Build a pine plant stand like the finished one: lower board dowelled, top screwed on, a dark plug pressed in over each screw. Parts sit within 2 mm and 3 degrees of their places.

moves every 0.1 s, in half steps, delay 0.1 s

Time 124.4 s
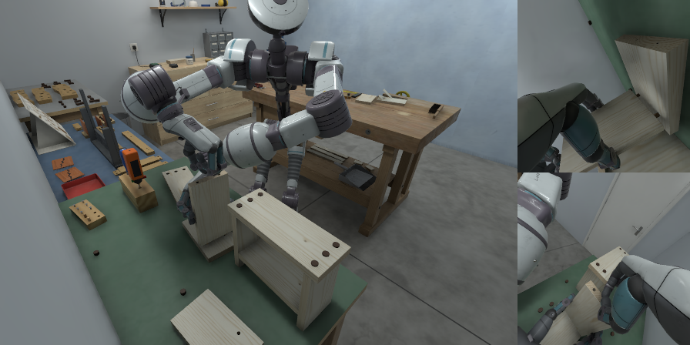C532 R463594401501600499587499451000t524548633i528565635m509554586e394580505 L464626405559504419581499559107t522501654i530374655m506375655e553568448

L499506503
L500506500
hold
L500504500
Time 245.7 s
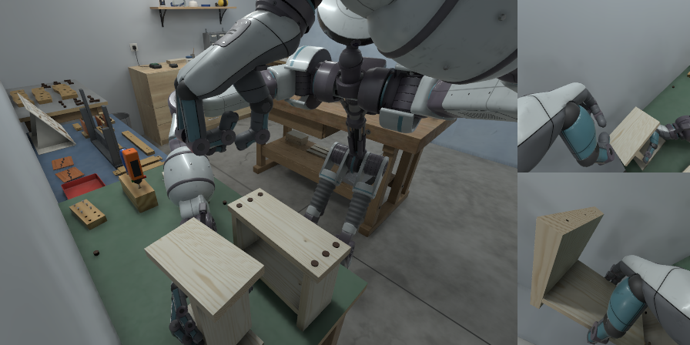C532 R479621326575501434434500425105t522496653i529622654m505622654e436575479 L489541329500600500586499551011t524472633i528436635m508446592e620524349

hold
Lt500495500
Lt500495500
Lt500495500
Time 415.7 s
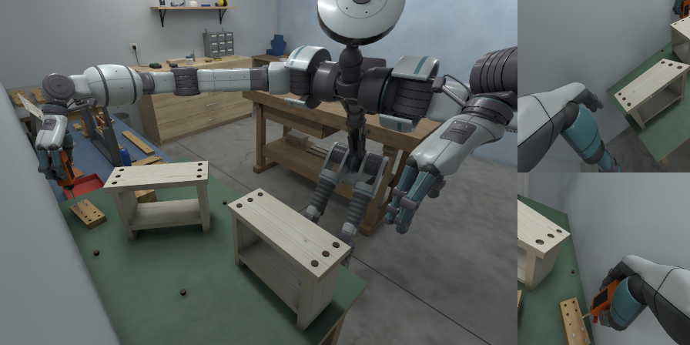C532 R344607432494600496504496400036t511531652i530585654m508591655e423564535 L573576348500600501580500560120t521512652i530374655m506371654e705554374

hold
hold
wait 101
Rt505521495i500489497m499489496
hold
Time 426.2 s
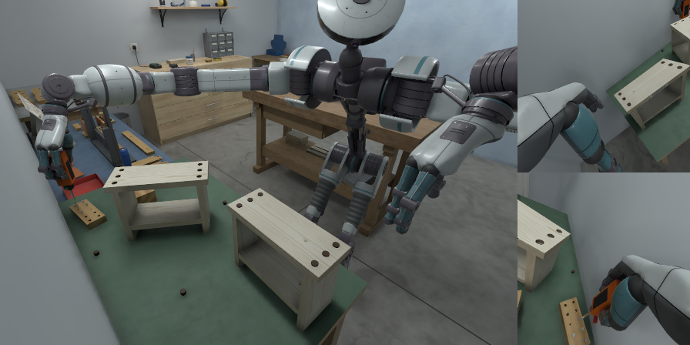C532 R344607432494600496504496400036t511531652i530585654m508591655e423564535 L573576348500600501580500560120t521512652i530374655m506371654e705554374

hold
hold
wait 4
Rt502521495m500490497
hold
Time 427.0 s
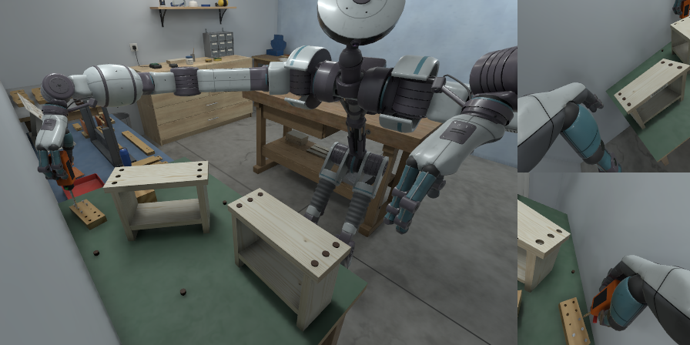C532 R344607432494600496504496400036t512531652i531585654m507590654e423564535 L573576348500600501580500560120t521512652i530374655m506371654e705554374

hold
hold
hold
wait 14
Rt501521494
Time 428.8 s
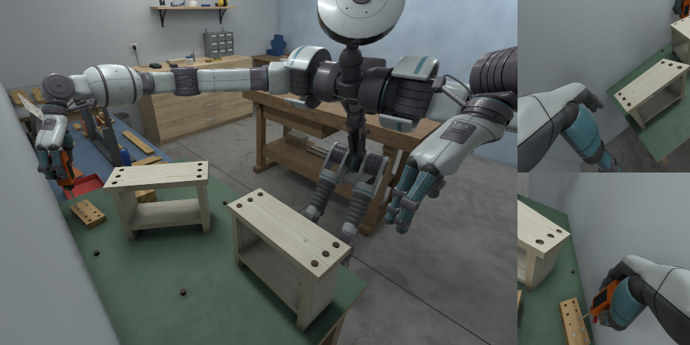C532 R344607432494600496504496400036t512531652i531585654m507590654e423564535 L573576348500600501580500560120t521512652i530374655m506371654e705554374

hold
hold
hold
hold
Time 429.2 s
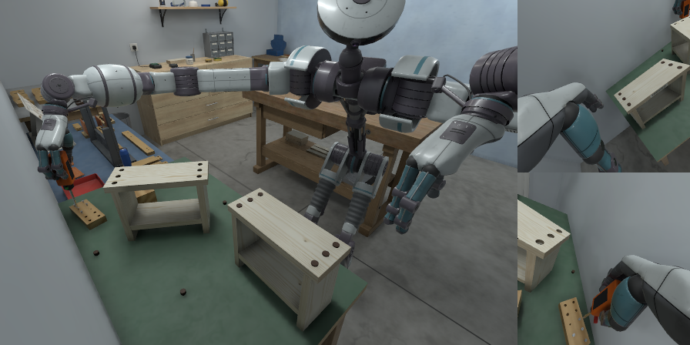C532 R344607432494600496504496400036t510531652i530584654m507590654e423564535 L573576348500600501580500560120t521512652i530374655m506371654e705554374

hold
hold
hold
Rt504521495i499490497
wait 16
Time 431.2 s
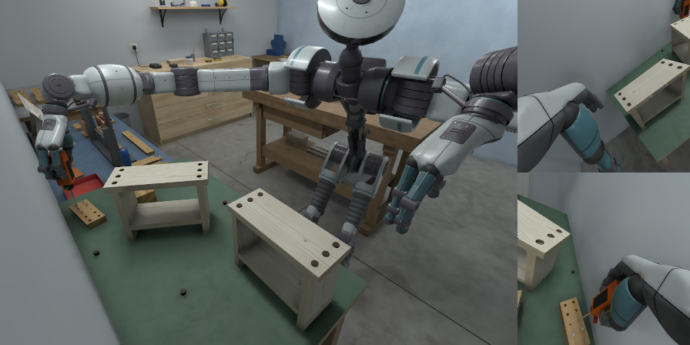C532 R344607432494600496504496400036t511531652i530585654m507590654e423564535 L573576348500600501580500560120t521512652i530374655m506371654e705554374

hold
hold
hold
hold
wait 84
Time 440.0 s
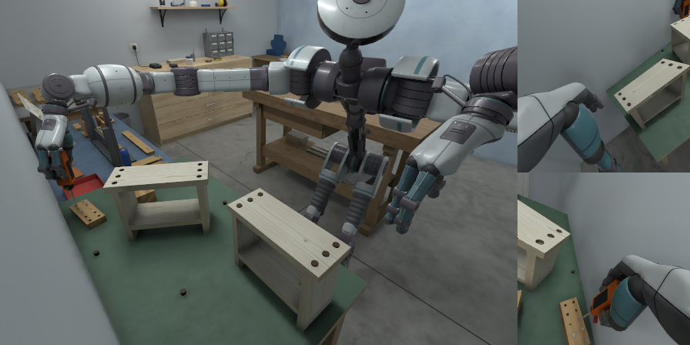C532 R344607432494600496504496400036t511531652i530585654m507590654e423564535 L573576348500600501580500560120t521512652i530374655m506371654e705554374

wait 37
Rt503521495m500491498
hold
hold
hold
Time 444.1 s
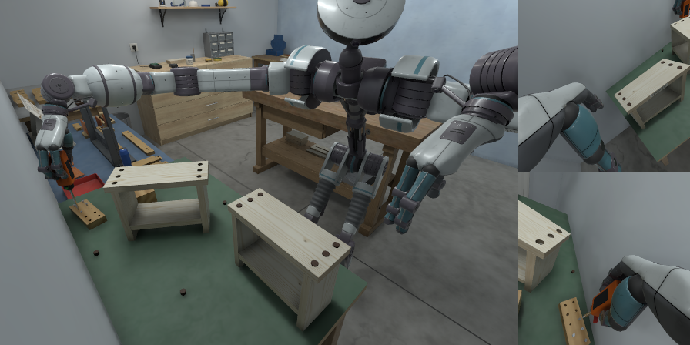C532 R344607432494600496504496400036t511531652i530585654m507591655e423564535 L573576348500600501580500560120t521512652i530374655m506371654e705554374

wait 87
Rt504521495m500490497
hold
hold
hold
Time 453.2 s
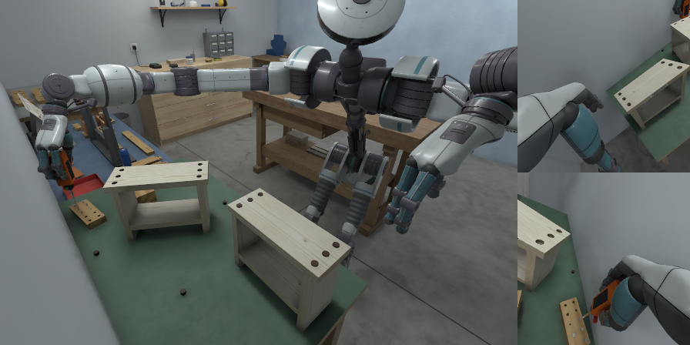C532 R344607432494600496504496400036t511531652i530585654m507591654e423564535 L573576348500600501580500560120t521512652i530374655m506371654e705554374

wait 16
R503498501 Lt500493502i500499500m500502501
R504500502498500501500 Lt500490501i500503500m500506500
R505502504 Li500507500
R506504506 Lt500496500i500504500m500505500
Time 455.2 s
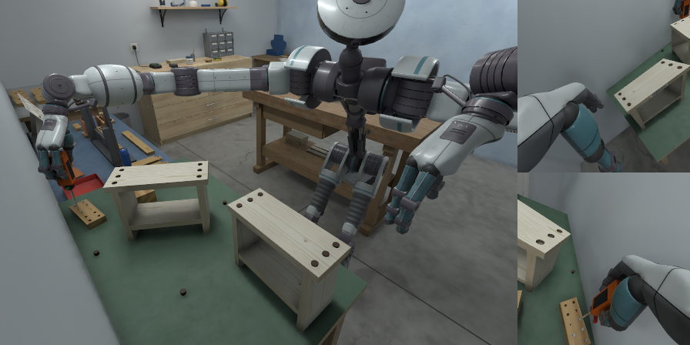C532 R344608432494600495504496400036t511531652i530585654m507591655e423565536 L573576348499600501580500560108t522504653i530376655m506375654e705554374

R505508504 Li500503499m500505500
R503510505 Lt500497500i500501500m500502500
R501510502 Lt499500500i500502500m500503500
R501508502e500498504 Lt500501500
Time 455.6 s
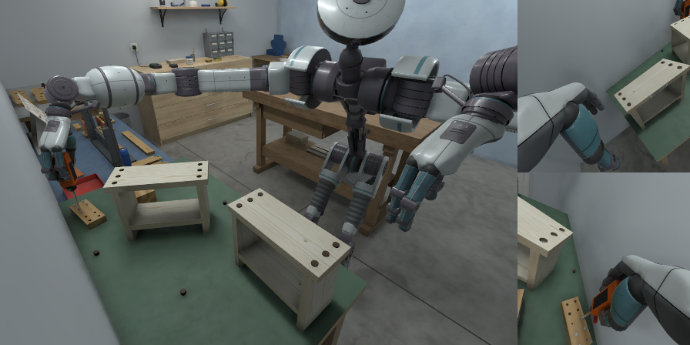C532 R345610433494600495504496400036t511531652i530585654m507591654e423566538 L573576348499600501580500560101t522501653i530381655m506380654e705554374

R502508499e502498503
R501508502e499498503
R500508500
R500510500
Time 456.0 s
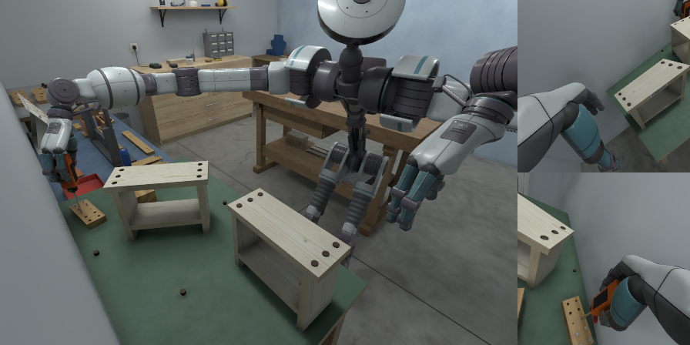C532 R345611433493600495504495400036t511531652i530585654m507590654e423565538 L573576349499600501580500560101t521502653i530382655m506382654e705555374

hold
hold
hold
hold
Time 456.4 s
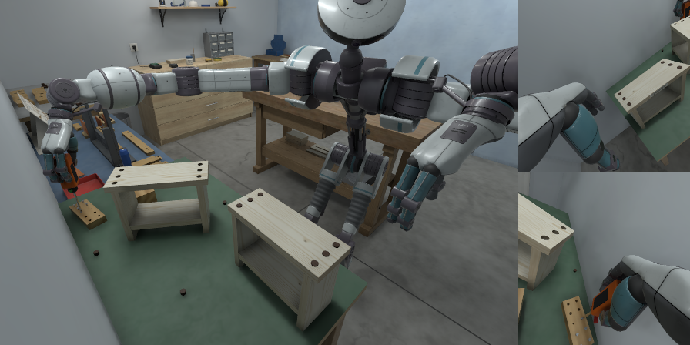C532 R345611433493600495504495400036t510531652i530585654m507590654e423565538 L573576349499600501580500560101t521503653i530382655m506382654e705555374

hold
L496502498
hold
hold
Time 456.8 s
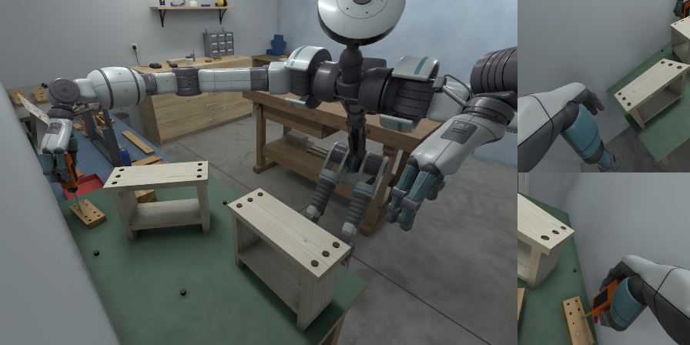C532 R345611433493600495504495400036t510531652i530585654m507590654e423565538 L573576348499600501580500560101t521503653i530382655m506382654e704555374

hold
hold
hold
hold
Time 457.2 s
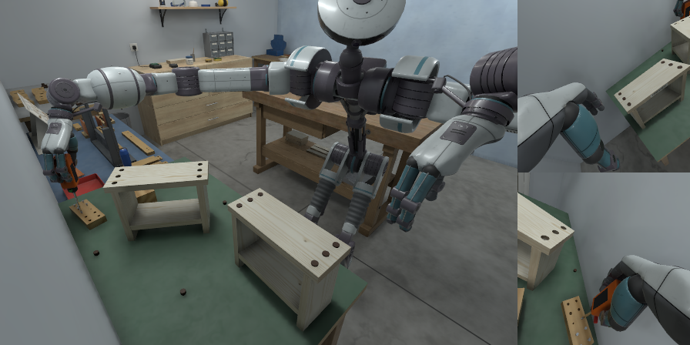C532 R345611433493600495504495400036t510531652i530585654m507590654e423565538 L573576348499600501580500560101t521503653i530382655m506382654e704555374

hold
hold
hold
hold
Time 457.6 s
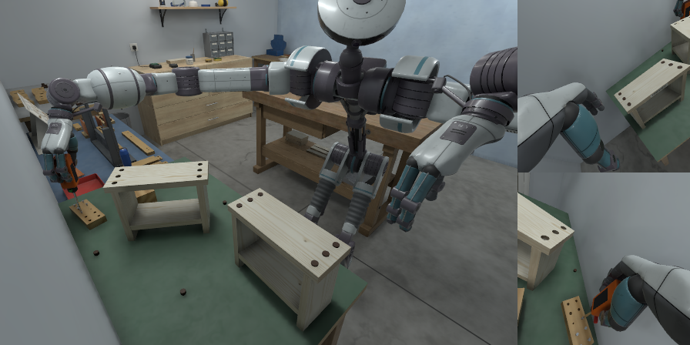C532 R345611433493600495504495400036t510531652i530585654m507590654e423565538 L573576348499600501580500560101t521503653i530382655m506382654e704555374

R498504501
R498498501
R498488501
R500476500
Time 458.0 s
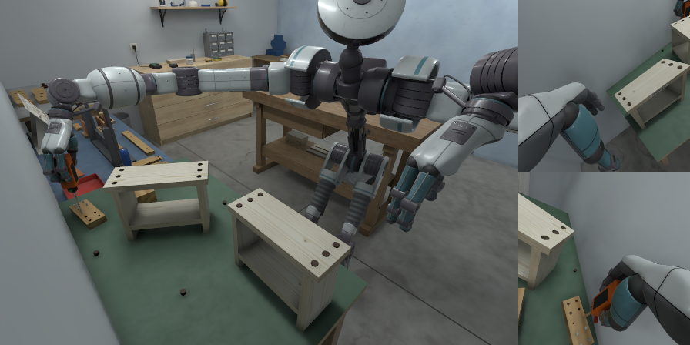C532 R345611433493600495504496400036t511531652i530585654m507590654e423565538 L573576348499600501580500560101t521503653i530382655m506382654e704555374

R502464499
R503458501
R503450501
R505442502500502500500 L500500500
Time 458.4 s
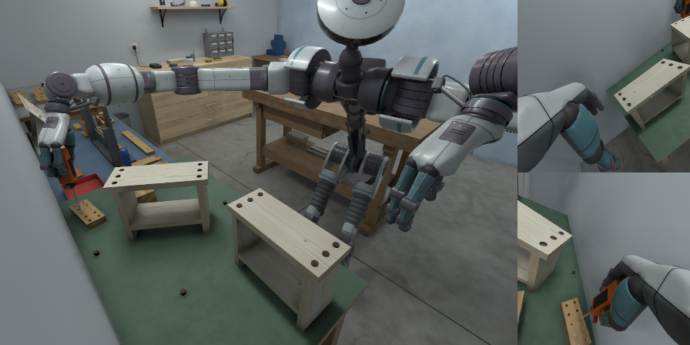C532 R345604433494600495504495400036t511531652i530585654m507590654e423562538 L573576348499600501580500560101t521503653i530382655m506382654e704555374

R511424499500504500500
R518410499500504500500e499460507
R530396499500504500500 Le498496501
R540392498502506499500
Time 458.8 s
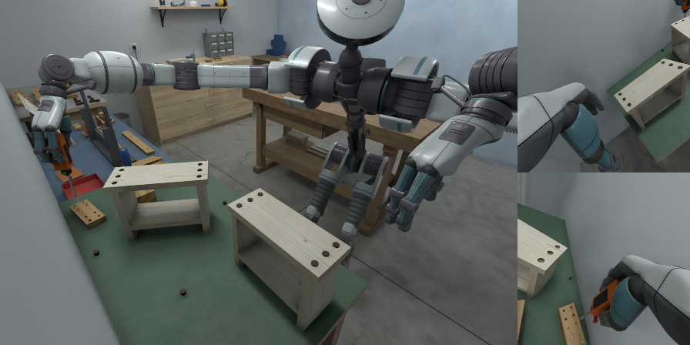C532 R347589433494600495502495400036t511531652i530585654m507590654e423555540 L573577348500600501580500560101t521503653i530382655m506382654e704555374

R554390497502506499500 L503498501500500500500
R564404498502506499500
R574408497500506500500
R585414496500506500500
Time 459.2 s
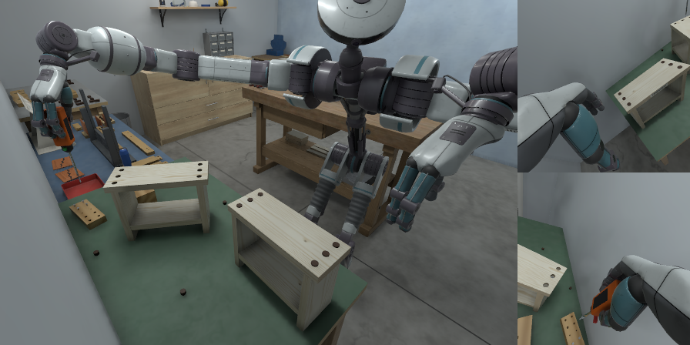C532 R359568432494600496497496400036t511531652i530585654m507590654e424549545 L573576348500600501580499560101t521503653i530382655m506382654e704554374

R594424495502506499500
R599432497501506497500
R605442495501506497500e509478532 L500500500
R609450493499506498500
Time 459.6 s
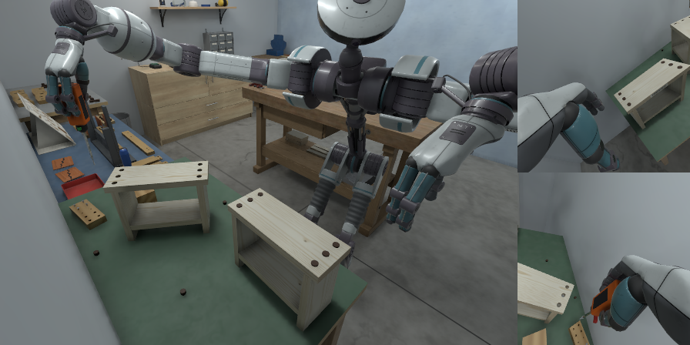C532 R378553431495600497493496400036t511531652i530585654m507590654e425545551 L573576348500600501580499560101t521503653i530382655m506382654e704554374

R612456494500506500500
R613462493502506499500
R614468495501506497500
R616476494501506497500e504488511
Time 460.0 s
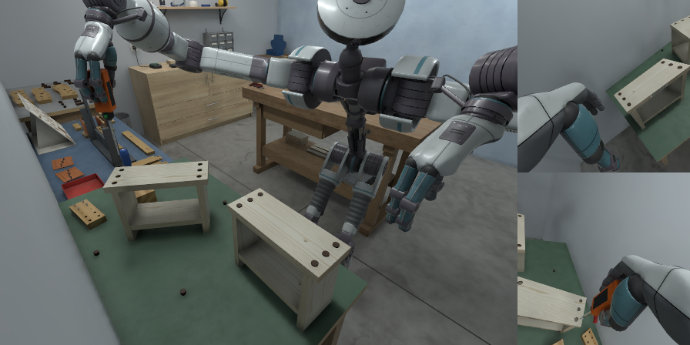C532 R402545430495600497488497401036t511531652i530585654m507590654e426542555 L573576348500600501580499560101t521503653i530382655m506382654e704554374

R619482495501506497500e504484507
R619488495501506497500e504482502
R618496493
R618502493499504498500
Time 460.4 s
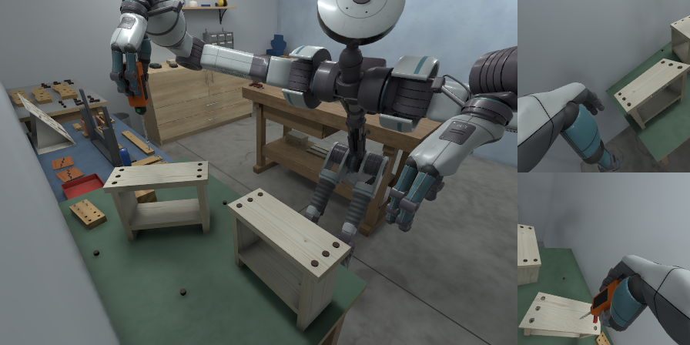C532 R426542429496600498484497401036t511531652i530585654m507590654e427539556 L573576348500600501580499560101t521503653i530382655m506382654e704555374

R613512493499506498500
R604522494502506499500
R582532495502504499500e499494489
R560540496501504497500e499500498
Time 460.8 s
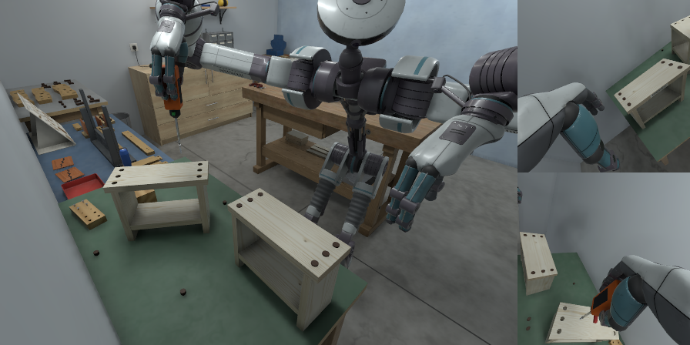C532 R449546427496600498480497402036t511531652i530585654m507590654e427538553 L573576348500600501580499560101t521503653i530382655m506382654e704554374

R534544499e499508507
R514546501
R503534501
R500526500
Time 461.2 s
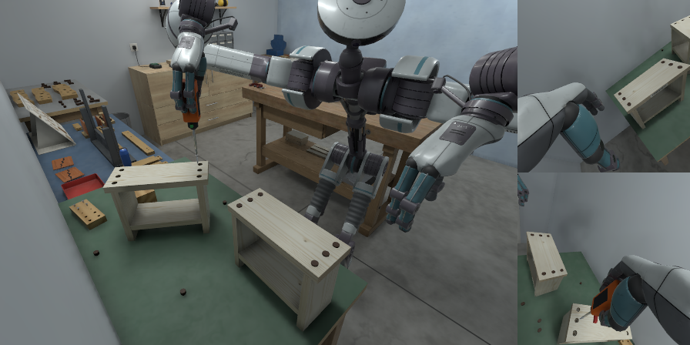C532 R455556427497600498479498402036t511531652i530585654m507590654e427540555 L573576348500600501580500560101t521503653i530382655m506382654e704554374

R500512500
hold
R500498500
hold
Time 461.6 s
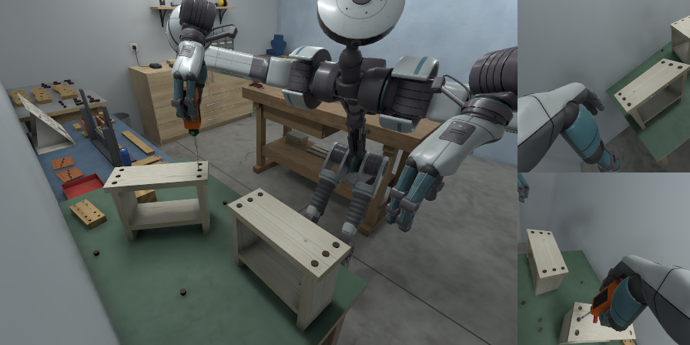C532 R455557427497600498479498402036t511531652i530585654m507590654e427541555 L573576348500600501580500560101t521503653i530382655m506382654e704554374

hold
R500500500
R500502500
R501506502
R501510502
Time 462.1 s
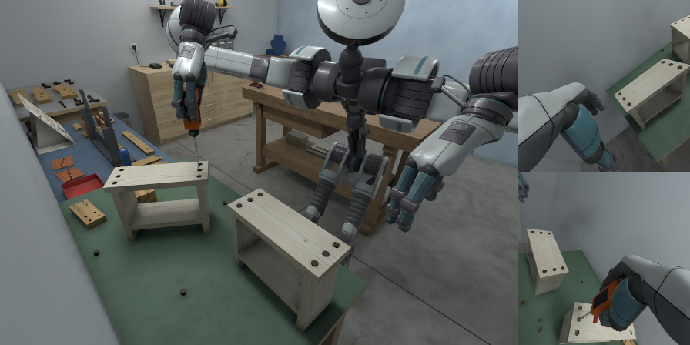C532 R455558427497600498479498402036t511531652i530585654m507590654e427542555 L573576348500600501580500560101t521503653i530382655m506382654e704554374

R500512500502500499500
R500514500
R502512499
R502512499
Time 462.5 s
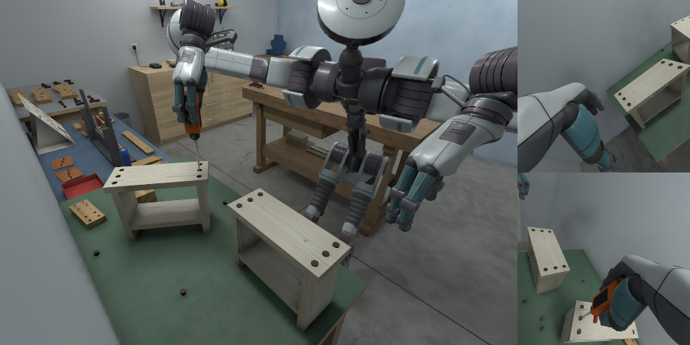C532 R455562427498600499479499402036t511531652i530585654m507590654e427543556 L573576348500600501580500560101t521503653i530382655m506382654e704554374

R500508500
hold
R500500500
hold
